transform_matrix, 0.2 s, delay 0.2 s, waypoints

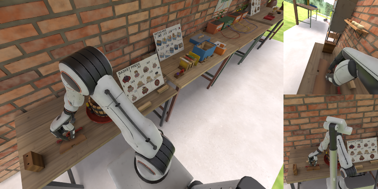R 498 304 104, -25 8 -96, 35 94 -1, 1, tips 21 50 177, 22 82 178, 9 63 90, -14 60 80, -31 59 72. Base. Camera 2 111 862, 50 -39 -77, -62 -79 0
matrix: -0.902 0.350 -0.251 0.498 0.342 0.936 0.079 0.304 0.263 -0.014 -0.965 0.104; gripper: 0.001; thumb: 0.021 0.050 0.177; index: 0.022 0.082 0.178; middle: 0.009 0.063 0.090; ring: -0.014 0.060 0.080; little: -0.031 0.059 0.072
base: 0.000 0.000 0.000

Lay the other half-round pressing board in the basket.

matrix: -0.745 0.621 -0.245 0.512 0.613 0.782 0.118 0.280 0.264 -0.062 -0.962 0.171; thumb: 0.022 0.066 0.172; index: 0.024 0.068 0.173; middle: 0.009 0.063 0.089; ring: -0.014 0.060 0.079; little: -0.030 0.059 0.072
base: 0.001 0.000 0.000
